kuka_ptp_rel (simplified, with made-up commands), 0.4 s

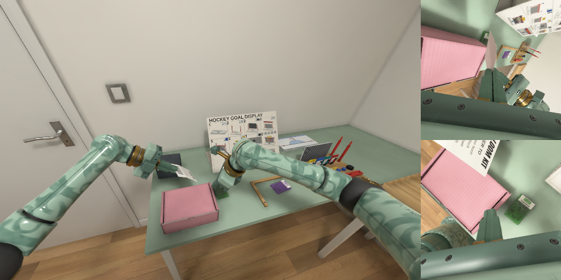R joints 61 43 -60 112 90 -89 31, 499 -127 135, 28 37 -89, 81 -58 1, 0. L joints 64 23 -48 82 117 -87 78, 555 20 200, 1 -78 -63, 19 -61 77, 0. Torso joints 323. Base. Camera 158 -22 578, 81 -20 -55, -24 -97 0

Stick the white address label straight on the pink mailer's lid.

R: PTP_REL {A1 0.02, A2 -0.01, A3 -0.02, A4 0.05, A5 -0.01, A6 -0.04, A7 0.08}
L: PTP_REL {A1 -0.09, A2 -3.57, A3 -2.18, A4 -4.03, A5 11.47, A6 -9.49, A7 -8.62}
L: GRIP(0.0)
